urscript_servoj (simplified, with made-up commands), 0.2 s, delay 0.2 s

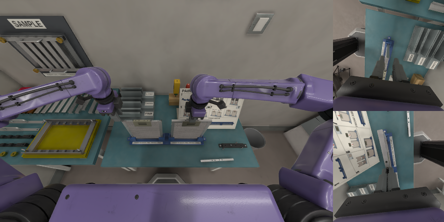R joints 118 45 68 123 -47 -93 11, 401 -125 985, 0 0 -100, -100 0 0, 6. L joints 121 65 68 126 -42 -106 2, 401 228 1011, 0 0 -100, 100 0 0, 26. Torso joints 745. Base. Head 0 55. Camera 122 0 1451, 57 0 -82, 0 -100 0
right: servoj([2.0515, 0.7775, 1.1822, 2.1385, -0.8169, -1.6309, 0.1839])
right: rq_move(238)
left: servoj([2.1040, 1.1368, 1.1895, 2.2022, -0.7395, -1.8570, 0.0404])
left: rq_move(185)
set_torso([0.745])
set_base([0.000, 0.000, 0.0000])
set_head([0.0014, 0.9588])

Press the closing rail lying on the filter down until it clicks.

right: servoj([2.0317, 0.7732, 1.1711, 2.1370, -0.8464, -1.6109, 0.1795])
right: rq_move(233)
left: servoj([2.1023, 1.1339, 1.1896, 2.1975, -0.7390, -1.8565, 0.0380])
set_base([0.000, 0.000, 0.0001])
set_head([-0.0001, 0.9585])
